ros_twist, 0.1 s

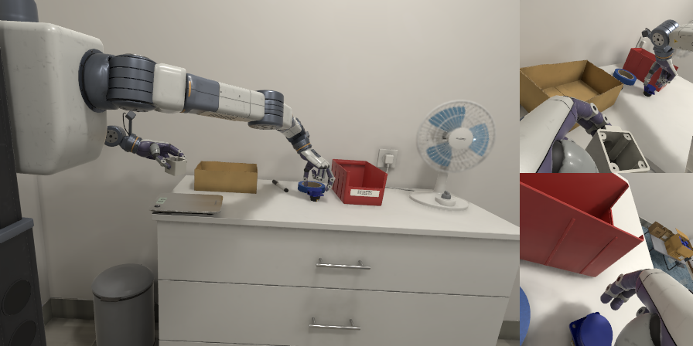R 559 -678 60, 0 0 -100, -36 -93 0, 66, tips 15 6 124, 24 87 125, 6 87 125, -10 40 66, -21 39 59. L 435 -183 129, -38 -77 -52, -88 48 -6, 51, tips 16 -13 124, 23 -80 126, 6 -78 126, -10 -43 56, -22 -41 51. Camera -580 -533 371, 97 6 -24, 8 -100 6

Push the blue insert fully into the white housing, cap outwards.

right_twist: {linear: {x: -0.002, y: 0.011, z: -0.044}, angular: {x: 0.00, y: 0.00, z: 0.00}}
right_gripper: {position: 0.058}
right_thumb: {thumb_x: 0.000, thumb_y: 0.020, thumb_z: 0.000}
right_index: {index_x: 0.000, index_y: -0.030, index_z: 0.000}
right_middle: {middle_x: 0.000, middle_y: -0.030, middle_z: 0.000}
right_ring: {ring_x: 0.000, ring_y: 0.000, ring_z: 0.000}
right_little: {little_x: 0.000, little_y: 0.000, little_z: 0.000}
left_twist: {linear: {x: 0.000, y: 0.000, z: 0.000}, angular: {x: 0.00, y: 0.00, z: 0.00}}
left_gripper: {position: 0.036}
left_thumb: {thumb_x: 0.000, thumb_y: 0.000, thumb_z: 0.000}
left_index: {index_x: 0.000, index_y: 0.000, index_z: 0.000}
left_middle: {middle_x: 0.000, middle_y: 0.000, middle_z: 0.000}
left_ring: {ring_x: 0.000, ring_y: 0.000, ring_z: 0.000}
left_little: {little_x: 0.000, little_y: 0.000, little_z: 0.000}
